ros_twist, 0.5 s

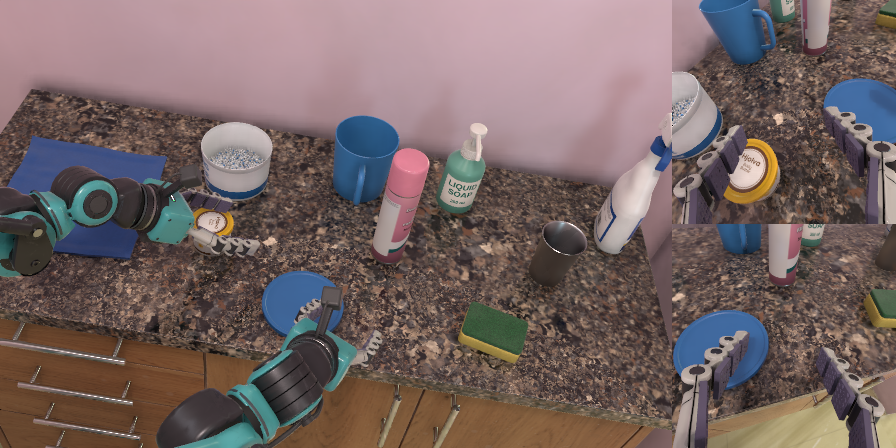R 695 -37 64, 73 37 -58, 38 -92 -10, 76. L 654 191 88, 81 -13 -58, -14 -99 3, 86. Camera 252 -412 903, 48 47 -74, 78 -61 12

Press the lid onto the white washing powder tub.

right_twist: {linear: {x: 0.001, y: 0.001, z: 0.000}, angular: {x: 0.00, y: 0.00, z: 0.00}}
right_gripper: {position: 0.076}
left_twist: {linear: {x: 0.034, y: -0.050, z: -0.040}, angular: {x: -0.03, y: 0.02, z: -0.04}}
left_gripper: {position: 0.086}
